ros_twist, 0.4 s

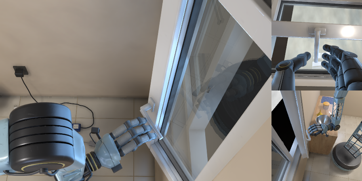R 701 -312 1169, 97 -25 1, -1 0 100, 35, tips 0 -31 175, 30 27 178, 0 27 178, -30 27 178. Camera 350 -566 2271, 35 31 -88, 71 -71 4

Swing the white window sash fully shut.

twist: {linear: {x: 0.043, y: -0.010, z: 0.000}, angular: {x: 0.00, y: 0.00, z: 0.00}}
gripper: {position: 0.023}
thumb: {thumb_x: 0.000, thumb_y: 0.011, thumb_z: 0.000}
index: {index_x: 0.000, index_y: -0.013, index_z: 0.000}
middle: {middle_x: 0.000, middle_y: -0.013, middle_z: 0.000}
ring: {ring_x: 0.000, ring_y: -0.013, ring_z: 0.000}
